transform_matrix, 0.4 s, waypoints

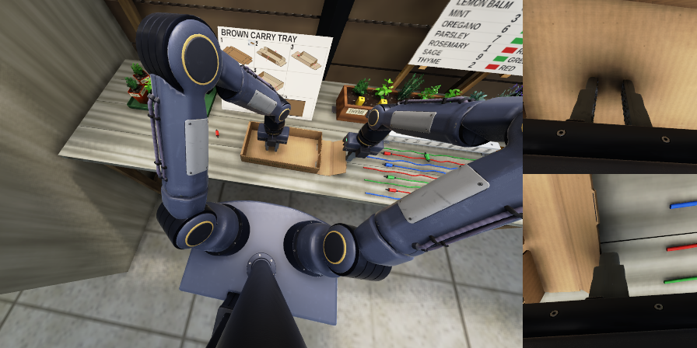R 404 -263 50, -1 -1 -100, 0 -100 1, 0. L 414 39 15, -2 0 -100, 1 -100 0, 26. Base. Camera 27 10 642, 39 7 -92, 18 -98 0
right matrix: 1.000 0.001 -0.007 0.404 0.001 -1.000 -0.008 -0.263 -0.007 0.008 -1.000 0.050; gripper: 0.000
left matrix: 1.000 0.014 -0.017 0.414 0.014 -1.000 0.002 0.039 -0.017 -0.002 -1.000 0.015; gripper: 0.026
base: 0.000 0.000 0.000

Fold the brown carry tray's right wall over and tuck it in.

right matrix: 1.000 0.000 -0.006 0.405 0.000 -1.000 0.001 -0.283 -0.006 -0.001 -1.000 0.016
left matrix: 0.999 0.013 -0.032 0.413 0.013 -1.000 0.002 0.038 -0.032 -0.003 -0.999 0.002
